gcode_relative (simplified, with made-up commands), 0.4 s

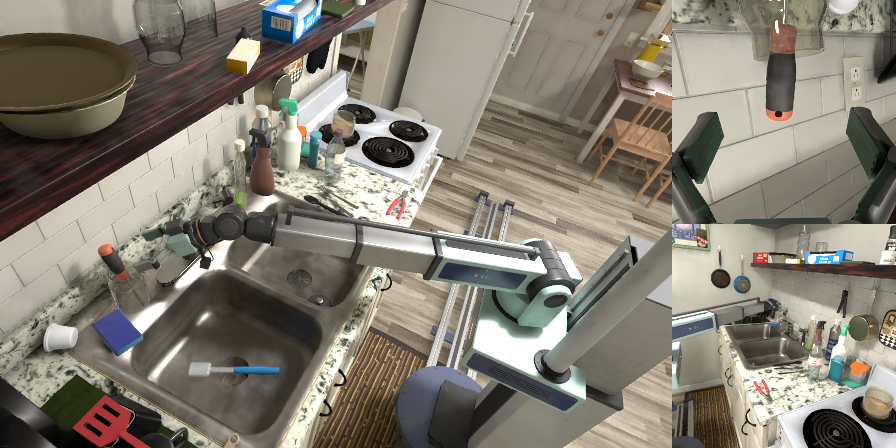R 953 454 1100, 74 55 -37, -57 82 8, 96. Camera 356 897 1864, 22 -70 -68, -90 -41 14

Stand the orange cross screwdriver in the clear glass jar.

G91 G1 X-36.7 Y-26.5 Z17.6
